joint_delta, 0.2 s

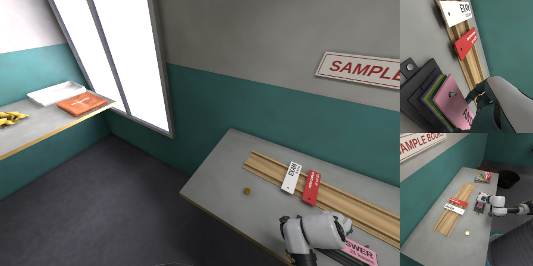R joints -12 13 119 -32 -85 15, 320 -410 50, -23 -52 -82, 91 -42 1, 29, tips 15 16 124, 16 75 125, 6 45 63, -10 43 56, -22 42 51. Torso joints 409. Base. Camera 78 8 662, 76 11 -64, 14 -99 0

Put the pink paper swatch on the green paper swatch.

R498497491497510505485t501519497i502482496m500500500r500500500l500500500 B500500500
